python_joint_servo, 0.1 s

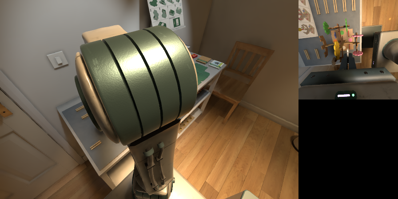R joints 53 -7 37 121 4 65 -108, 385 -77 264, 0 -1 -100, -100 -1 0, 3. Torso joints 509. Base. Camera -18 93 684, 51 -50 -70, -70 -72 0
arm.servo_j([0.921, -0.125, 0.640, 2.105, 0.068, 1.135, -1.892])
arm.gripper.move(0.003)
torso.move(0.509)
base.move(0.000, 0.000, 0.000)

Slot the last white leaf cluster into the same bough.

arm.servo_j([0.926, -0.152, 0.752, 2.146, 0.107, 1.109, -1.805])
arm.gripper.move(0.000)
